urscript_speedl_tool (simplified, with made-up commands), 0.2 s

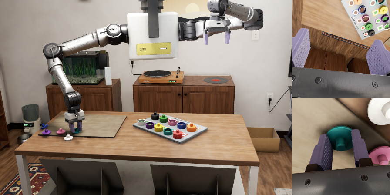R -417 672 1604, 0 100 0, -77 0 -64, 33. L 336 203 1526, 0 100 0, -100 0 -6, 94. Base. Camera 705, -1 30 95, 100 3 0

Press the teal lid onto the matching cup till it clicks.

right: speedl(in_tool([0.000, 0.000, 0.000, 0.00, 0.00, 0.00]), a=5)
right: rq_move(232)
left: speedl(in_tool([0.000, 0.000, 0.000, 0.00, 0.00, 0.00]), a=5)
left: rq_move(0)
set_base([0.000, 0.000, 0.00])
